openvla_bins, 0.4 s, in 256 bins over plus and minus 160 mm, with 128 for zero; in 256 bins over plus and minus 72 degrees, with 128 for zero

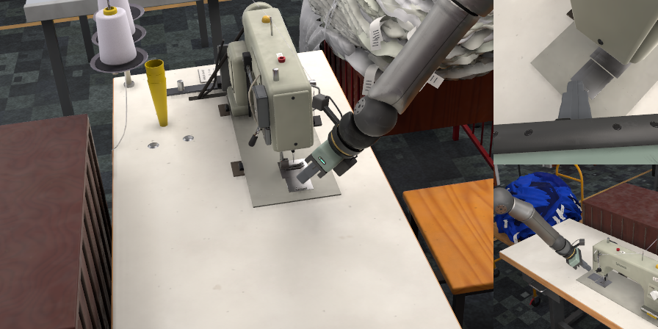R 114 23 1625, -52 50 69, 55 -42 72, 0. Camera 961, -8 -83 -55

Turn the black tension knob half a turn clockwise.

152 107 126 100 121 124 35
